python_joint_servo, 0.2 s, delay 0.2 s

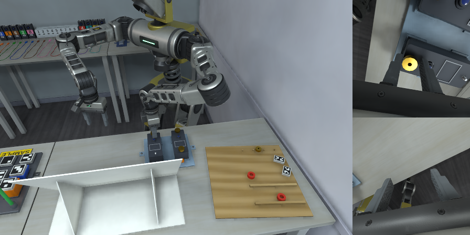R joints 89 16 -99 90 -91 81 -140, 440 -20 132, 0 0 -100, 55 -84 0, 68. L joints 91 49 -118 133 72 -70 -128, 290 168 74, 0 0 -100, 57 82 0, 32. Torso joints 438. Base. Camera 790 744 772, -58 -51 -63, -65 76 -2
right.servo_j([1.561, 0.287, -1.725, 1.572, -1.581, 1.414, -2.435])
right.gripper.move(0.068)
left.servo_j([1.596, 0.857, -2.061, 2.325, 1.249, -1.219, -2.228])
left.gripper.move(0.032)
torso.move(0.438)
base.move(0.000, 0.000, 0.000)

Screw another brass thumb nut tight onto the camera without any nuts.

left.servo_j([1.502, 0.879, -1.951, 2.324, 1.233, -1.291, -1.363])
